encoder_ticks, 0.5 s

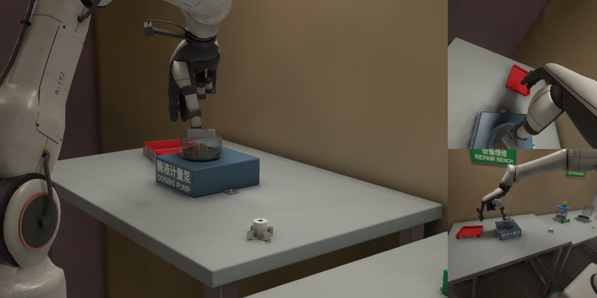R joints -20 24 78 12 61 -67, 664 327 129, -1 -1 -100, 52 85 -1, 123, tips 10 -4 175, 34 140 178, 9 140 178, -14 57 94, -30 55 85. Torso joints 360. Camera -326 -796 408, 69 69 -23, 71 -70 0
1819,2319,2934,2181,2737,1287,123,10,-4,175,34,140,178,9,140,178,-14,57,94,-30,55,85,360

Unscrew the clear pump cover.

1874,2257,3021,2186,2685,1339,125,24,-7,177,34,140,178,9,140,178,-14,58,93,-30,56,84,359
